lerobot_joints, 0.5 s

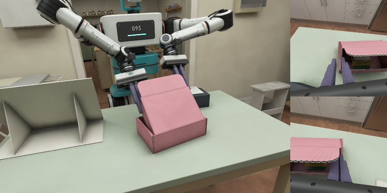R joints 113 23 -134 127 -141 61 125, 486 -99 926, 65 8 -75, 2 -100 -9, 2. L joints 96 34 -109 138 -137 91 121, 434 124 959, 66 5 -75, 18 -98 9, 16. Torso joints 386. Base. Camera 1078 -257 1230, -89 26 -38, 31 95 -7
{"right_j1.pos": 113.2, "right_j2.pos": 23.4, "right_j3.pos": -133.6, "right_j4.pos": 127.0, "right_j5.pos": -140.5, "right_j6.pos": 61.0, "right_j7.pos": 125.2, "right_grip.pos": 2, "left_j1.pos": 95.9, "left_j2.pos": 33.9, "left_j3.pos": -109.3, "left_j4.pos": 137.9, "left_j5.pos": -137.2, "left_j6.pos": 90.9, "left_j7.pos": 121.3, "left_grip.pos": 13, "t1.pos": 385.5, "forward.pos": 0.0, "left.pos": 0.0, "turn_left.pos": 0.0}

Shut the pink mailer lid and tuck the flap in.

{"right_j1.pos": 112.8, "right_j2.pos": 23.4, "right_j3.pos": -133.8, "right_j4.pos": 126.8, "right_j5.pos": -140.7, "right_j6.pos": 60.9, "right_j7.pos": 125.4, "right_grip.pos": 0, "left_j1.pos": 97.4, "left_j2.pos": 67.5, "left_j3.pos": -103.2, "left_j4.pos": 131.7, "left_j5.pos": -104.5, "left_j6.pos": 50.8, "left_j7.pos": 88.2, "left_grip.pos": 29, "t1.pos": 387.6, "forward.pos": 0.0, "left.pos": 0.0, "turn_left.pos": 0.0}
